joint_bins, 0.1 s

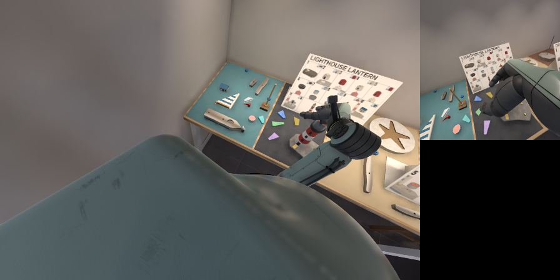R joints 3 19 133 24 -101 44, 606 115 299, 18 66 -73, 96 -26 0, 33, tips 19 20 149, 19 92 150, 8 53 90, -13 48 79. Torso joints 667. Base. Head 53 63. Camera 68 51 788, 28 37 -89, 80 -60 0

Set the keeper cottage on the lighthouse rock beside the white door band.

118 126 124 126 133 125 74 128 128 128 128 128 128 128 128 128 128 128 128 128 128 128 128 128 128
